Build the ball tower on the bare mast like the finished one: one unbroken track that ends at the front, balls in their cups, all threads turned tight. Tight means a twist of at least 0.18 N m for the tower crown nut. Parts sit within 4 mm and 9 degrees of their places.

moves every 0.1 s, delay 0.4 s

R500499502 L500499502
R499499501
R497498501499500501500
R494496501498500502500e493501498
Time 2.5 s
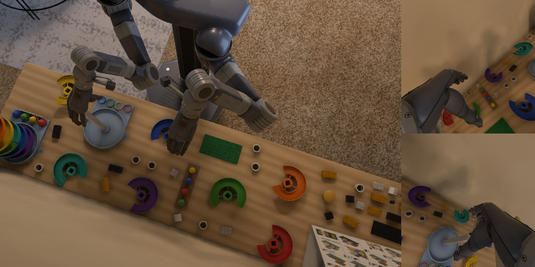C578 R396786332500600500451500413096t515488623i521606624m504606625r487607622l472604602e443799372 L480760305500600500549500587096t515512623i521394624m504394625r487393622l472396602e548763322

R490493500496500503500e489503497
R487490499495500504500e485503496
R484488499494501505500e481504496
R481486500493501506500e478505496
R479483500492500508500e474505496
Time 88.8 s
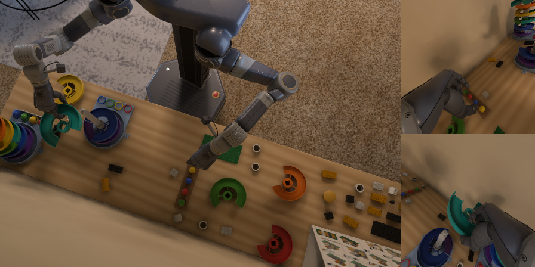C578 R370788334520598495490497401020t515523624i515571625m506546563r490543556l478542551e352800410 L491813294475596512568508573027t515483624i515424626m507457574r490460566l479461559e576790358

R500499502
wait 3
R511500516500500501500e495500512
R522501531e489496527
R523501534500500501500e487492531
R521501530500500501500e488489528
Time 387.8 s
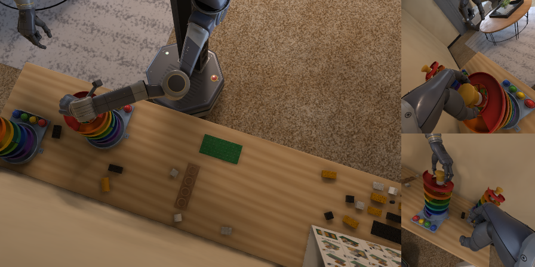C578 R344790405523596485472492404023t515521624i515573625m506544574r490540566l478539560e357738513 L381797337499600500589500454064t515491624i523413626m507411624r490458560l478460554e476755345

L507466494
L518467488501500501500
L530473484502500503500e524493491
L542482490504500506500e544503487
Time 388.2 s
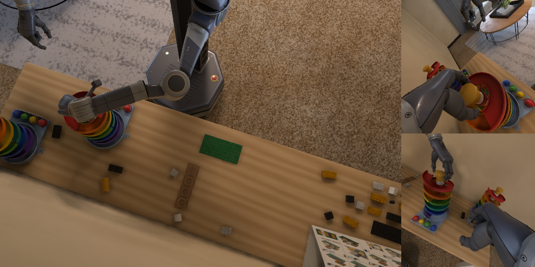C578 R344790404523596485472492404023t515521624i515573625m506544574r490540566l478539560e357738513 L382794337500600500589500454065t515494624i523413625m506413626r490459565l479461559e476753345

L549489500505500509500
L552495506505500510500
L551497509505500510500
L548497510505500509500e551523504
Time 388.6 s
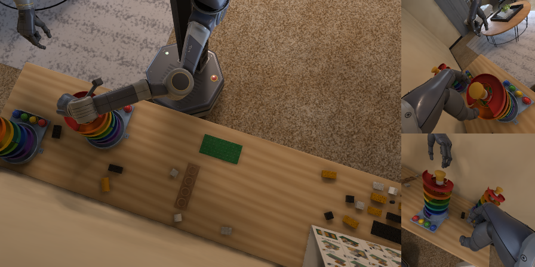C578 R344790405523596485472492404023t515521624i515573625m506544574r490540566l478539560e357738513 L388781332498600501589502454064t515493624i524413625m506413626r490459566l479461559e481748343

L544498509505500508500e545521508
L536498508504501507500e534518509
L526499506503501505500
L514499503502500502500
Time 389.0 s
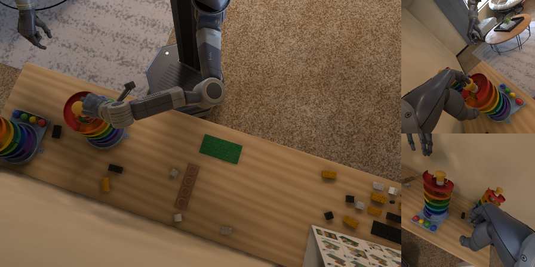C578 R345790404523596485472492404023t515521624i515573625m506544574r490540566l478539560e357738513 L410777333483598508588519455064t515493624i524413625m506413626r490459566l479461559e508757339

hold
hold
hold
L501500501
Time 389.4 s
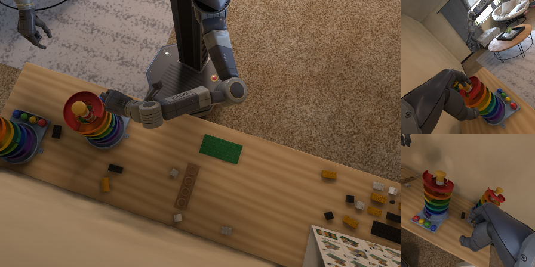C578 R345790404523596485472492404023t515521624i515573625m506544574r490540566l478539560e357738513 L425776336473595513585530456064t515493624i524413625m506413626r490459566l479461559e524765343

hold
hold
hold
hold
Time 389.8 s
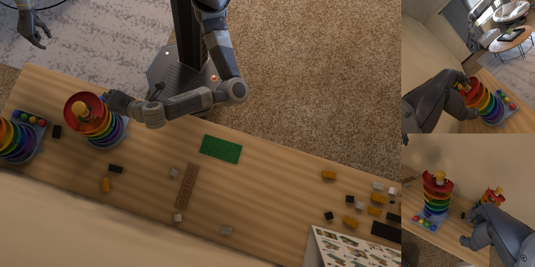C578 R344790404523596485472492404023t515521624i515573625m506544574r490540566l478539560e357738513 L426776337472595514585531457064t515493624i524413625m506413626r490459566l479461559e525766344

hold
hold
hold
hold
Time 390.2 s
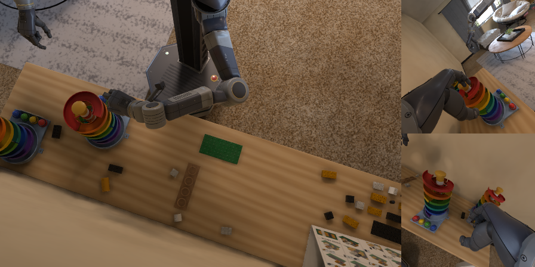C578 R344790404523596485472492404023t515521624i515573625m506544574r490540566l478539560e357738513 L426776337473595514585531457064t515493624i524413625m506413626r490459566l479461559e525766344

hold
hold
hold
hold
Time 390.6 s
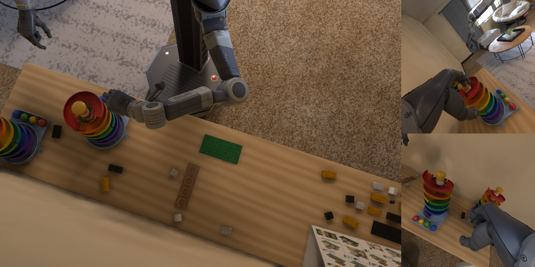C578 R344790404523596485472492404023t515521624i515573625m506544574r490540566l478539560e357738513 L426776337473595514585531457064t515493624i524413625m506413626r490459566l479461559e525766344

done
